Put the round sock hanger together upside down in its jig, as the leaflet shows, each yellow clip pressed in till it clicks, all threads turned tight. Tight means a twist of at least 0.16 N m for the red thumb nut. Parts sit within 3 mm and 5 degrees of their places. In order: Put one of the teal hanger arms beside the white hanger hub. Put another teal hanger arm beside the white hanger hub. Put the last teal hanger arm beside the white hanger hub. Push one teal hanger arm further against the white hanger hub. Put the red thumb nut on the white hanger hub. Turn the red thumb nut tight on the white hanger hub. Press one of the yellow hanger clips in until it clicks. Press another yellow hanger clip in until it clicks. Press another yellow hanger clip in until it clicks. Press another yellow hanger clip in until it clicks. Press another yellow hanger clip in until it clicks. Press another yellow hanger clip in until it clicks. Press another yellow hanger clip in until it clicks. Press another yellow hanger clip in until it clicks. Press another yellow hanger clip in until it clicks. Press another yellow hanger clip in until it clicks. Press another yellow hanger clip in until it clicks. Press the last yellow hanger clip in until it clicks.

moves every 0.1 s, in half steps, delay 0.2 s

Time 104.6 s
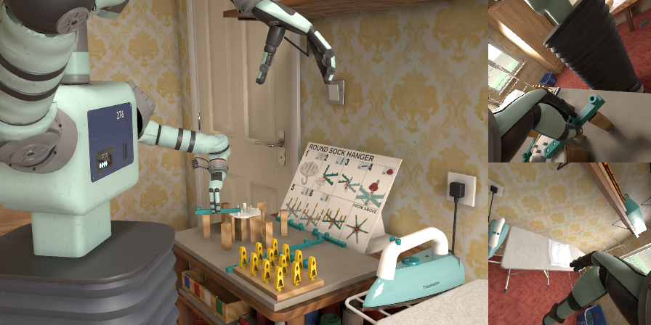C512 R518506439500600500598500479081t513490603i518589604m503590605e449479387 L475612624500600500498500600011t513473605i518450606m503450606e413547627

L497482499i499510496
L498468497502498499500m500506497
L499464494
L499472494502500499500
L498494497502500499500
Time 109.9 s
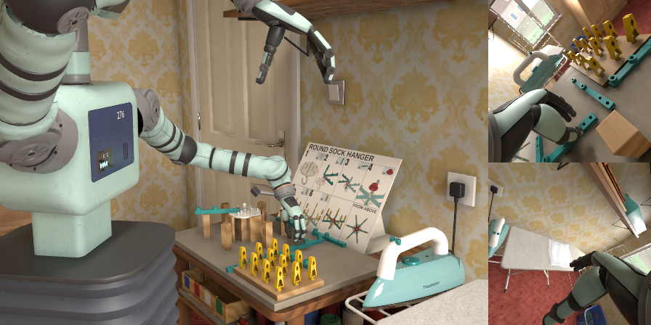C512 R518506439500600500598500479081t513490603i518589604m503590605e448479387 L532625593500600500448500585020t513477605i518445605m504445605e452564620

hold
hold
hold
L490472503500502500500
L479448512500506500500
L458440527500514500500
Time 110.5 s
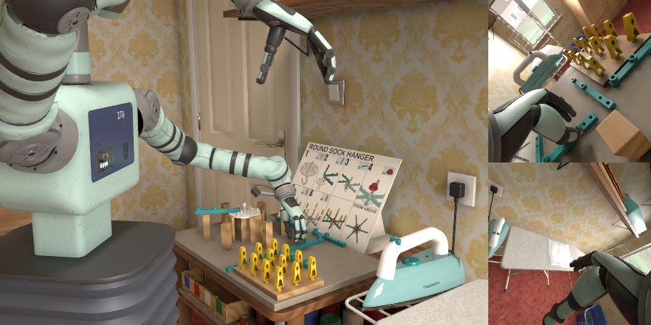C512 R518506439500600500598500479081t513490603i518589604m503590605e448479387 L532626593500600500448500585020t513477605i518445605m504445605e452564620

L439436539499520498500
L428440548500524500500
L421446552500526500500
L420452553498526501500
L418458554499528503500
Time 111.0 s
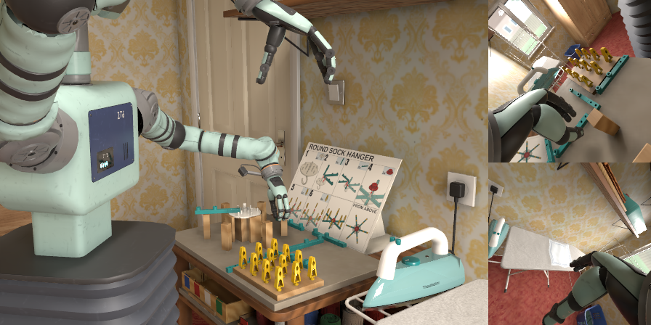C512 R518506439500600500598500479081t513490603i518589604m503590605e448479387 L520611601501600500460500592020t513477605i518445605m504445605e442552627

L415464558501528502500
L414472559501528502500
L414486556499528503500
L423500551499526503500
L447516533501518502500
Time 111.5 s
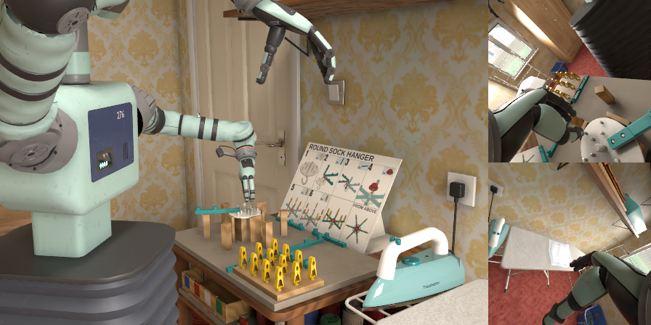C512 R518506439500600500598500479081t513490603i518589604m503590605e448479387 L498600617501600500485500599020t513477605i518445605m504445605e427541631

L474526515501508502500
L490518503
hold
hold
L497496499
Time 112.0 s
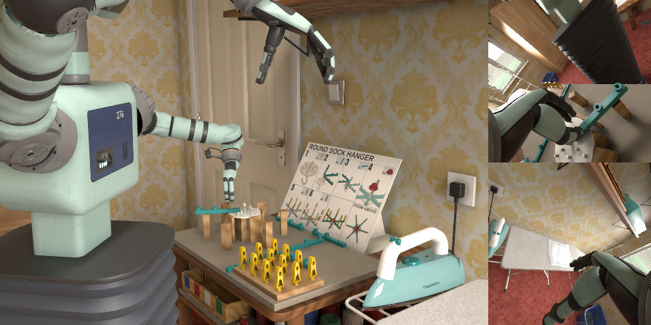C512 R518506439500600500598500479081t513490603i518589604m503590605e448479387 L486605625500600500498500600020t513477605i518445605m504445605e422542630

hold
hold
hold
L502510499
L505524497
L502528496
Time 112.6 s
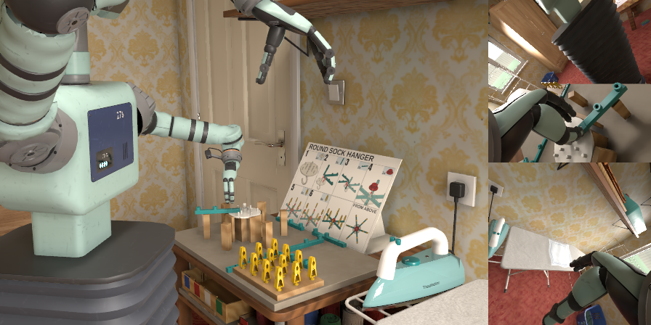C512 R518506439500600500598500479081t513490603i518589604m503590605e449479387 L487605625500600500498500600020t513477605i518445605m504445605e422542630

L501522497
L499510498
hold
hold
Lt500497500i500502500m500502500
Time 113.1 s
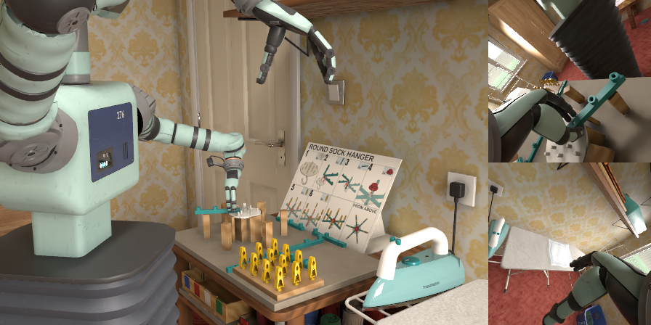C512 R518506439500600500598500479081t513490603i518589604m503590605e448479387 L488611625500600500498500600020t513477605i518445605m504445605e424546629

L497498499t500495500i500505500m500505500
Lt500495500
Lt500495500i500501500m499500500
Lt500495500i500499500m500499500
Lt500499500i500502500m500501500
Lt500495498i500507498m501504499
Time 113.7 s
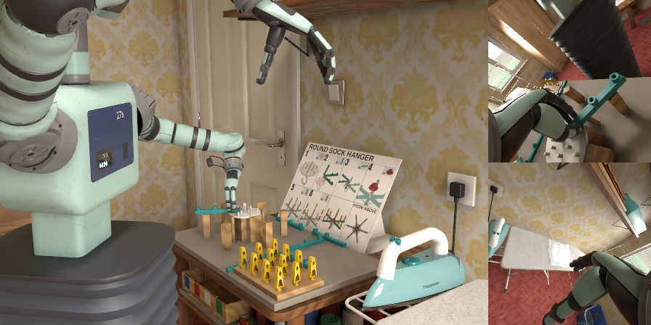C512 R518506439500600500598500479081t513490603i518589604m503590605e449479387 L487611625500600500498500600012t513472605i518447606m503447605e424547629

L499494498t501489496i500511497m500507498
L499482498t501485494i499512496m500507497
L497470499
L497470495501500506500t501492497m500504499
L499478489503500510500t501495498i500505498
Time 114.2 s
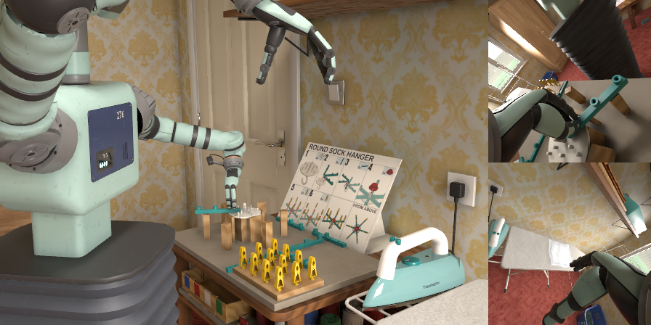C512 R518506439500600500598500479081t513490603i518589604m503590605e449479387 L488609625500600500498500600000t513462602i517454604m503452604e424546630

L498496492502500508500t500507503i501498501m500498502
L498510497t500504503i501500502m500502502
L499508498i500501501
Lt500498501i500504500m500505500
Lt500499499i500503499m500501499
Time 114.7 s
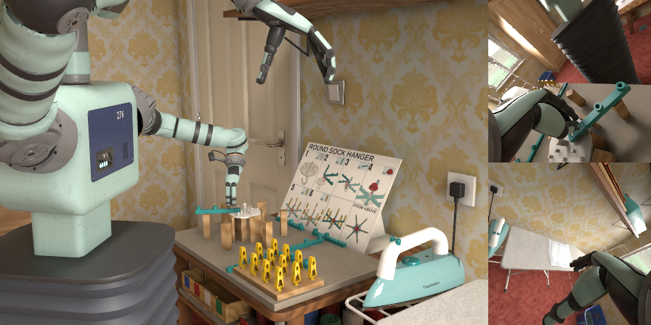C512 R518506439500600500598500479081t513490603i518589604m503590605e448479387 L487608624494600501498499600000t513466604i518453605m503454605e425543631

Lt501492497i499506498m500503498
Lt502486495i499509497m500504498
Lt501488496i499508497
L502486496500498500500t501491497i500506498m500501500
L510466490500494500500t501501499i500499499m500495500
L530462476501488497500t501512501i500490501m500491501
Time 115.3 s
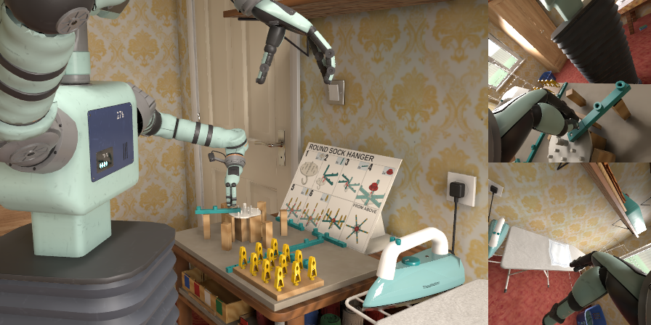C512 R518506439500600500598500479081t513490603i518589604m503590605e448479387 L487608624495600501498499600000t512462603i518456605m503458604e425543630

L557478458501482497500t500515501i501487501m500490501
L575498446501478497500i500490501m500491501
L582512442501474497500t500506500i500496499
L583522443500474496500
L580528443500476496500
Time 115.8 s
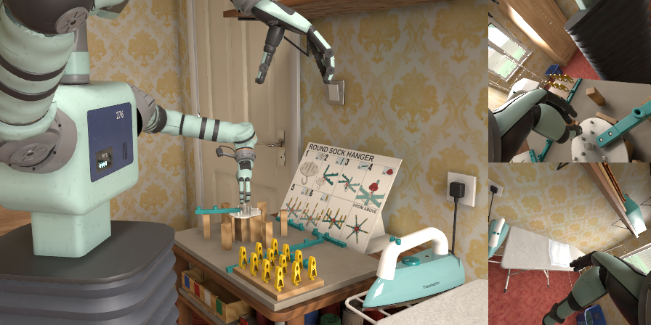C512 R518506439500600500598500479081t513490603i518589604m503590605e448479387 L499603616495600501485498599016t512475604i518445606m503447605e431542631

L577534445500474496500
L575538446499474494500
L570546449499476494500
L563556453501476495500
L546556464501480495500
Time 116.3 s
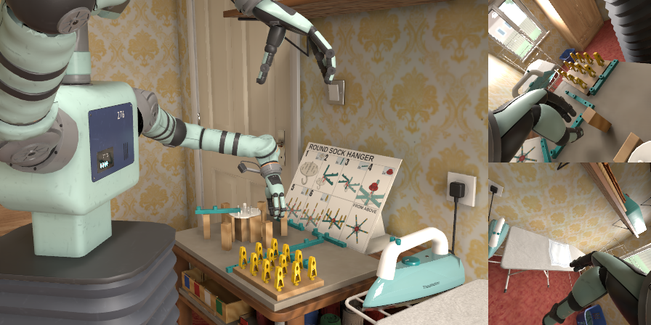C512 R518506439500600500598500479081t513490603i518589604m503590605e448479387 L522612600497600500461499592019t513477604i518445605m503445605e446553627

L523546480500486496500
L505530493
hold
L496500498
hold
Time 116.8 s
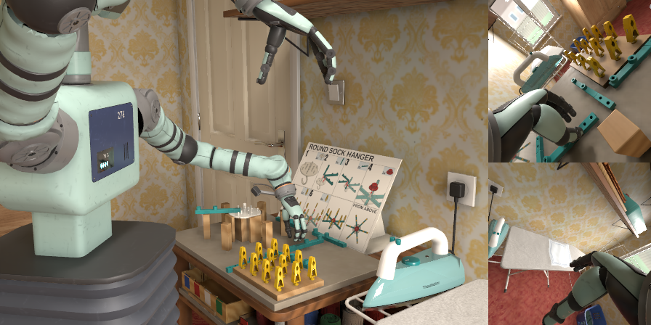C512 R518506439500600500598500479081t513490603i518589604m503590605e448479387 L533626593500600500448500585019t513477604i518444605m503445605e453564620

hold
hold
hold
hold
L499510498
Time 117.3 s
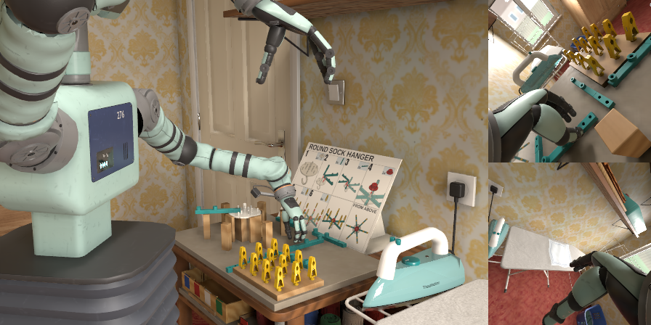C512 R518506439500600500598500479081t513490603i518589604m503590605e448479387 L532626593500600500448500585019t513477604i518444605m503445605e453564620

L501522497500498500500
L498522497
L498518497
L497510499
hold
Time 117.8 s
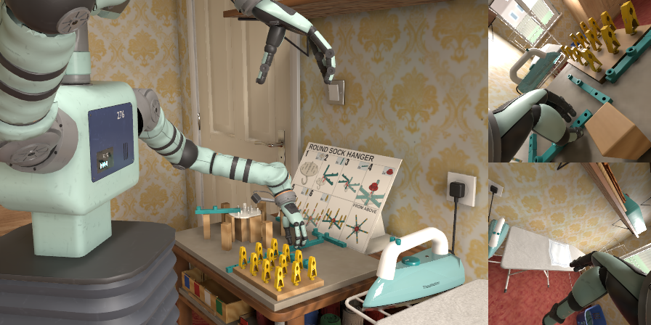C512 R518506439500600500598500479081t513490603i518589604m503590605e448479387 L533631592500600500447500585019t513477604i518444605m503445605e453567618

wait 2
Lt500495501i500503501m500505500
L499498498
Lt500495500i500505500m500506500
Lt500494500i500507500m500506500
Lt500499499m500501499
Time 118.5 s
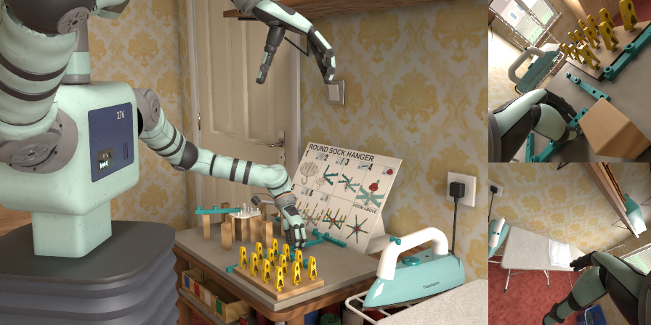C512 R518506439500600500598500479081t513490603i518589604m503590605e448479387 L533632593500600500447500585014t513474605i518446606m503448606e453568617

Lt500495499i500502499m501502499
Lt501488496i499505497m501504498
L497494499t502482494i499508496m501506498
L497476499500496500500t502481493i499510496m500507497
L497456499500492500500
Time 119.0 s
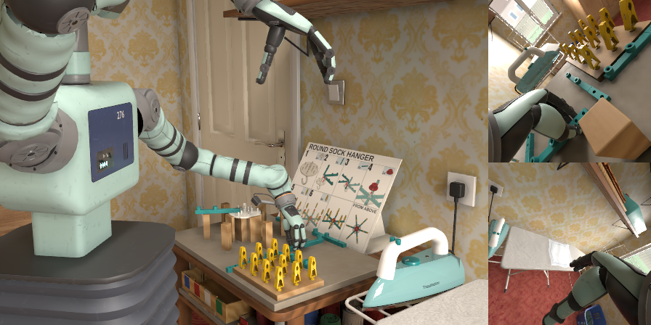C512 R518506439500600500598500479081t513490603i518589604m503590605e448479387 L533632593500600500447500585010t513473605i518450605m504450606e453568617

L495444503502482499500
L491440508503470501500t501483494
L484440512501464502500
L479442516500464500500
L475448521500464500500
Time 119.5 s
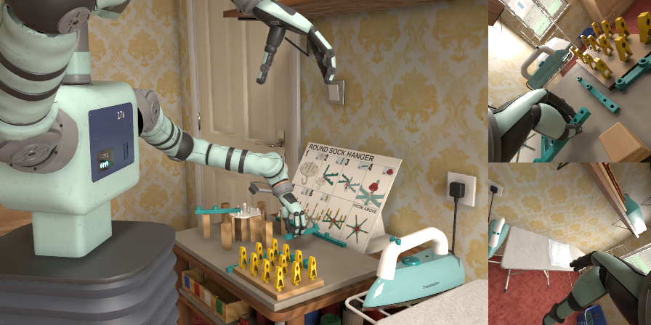C512 R518506439500600500598500479081t513490603i518589604m503590605e448479387 L532621594500600501436499576009t513471605i518450605m503450606e449560623

L471452526500466500500
L469456530500466500500
L465460532502464499500
L462466534502464499500e452464509
L460470535501464502500
